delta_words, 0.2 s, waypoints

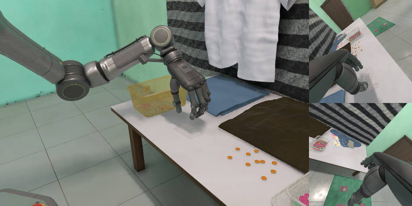R 158 114 -16, 0 100 0, 98 0 21, 114, tips 18 -13 147, 25 124 148, 5 125 149, -15 125 145, -33 123 122. L 72 384 765, 0 100 0, -64 0 77, 47, tips 18 -23 148, 25 -88 149, 5 -88 149, -15 -89 145, -33 -92 130. Camera 454, -3 41 91, 100 8 0

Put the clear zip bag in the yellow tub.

L down 23 near 6 cw 5 open 1t500500500i500500500m500500500r500500500l500500500
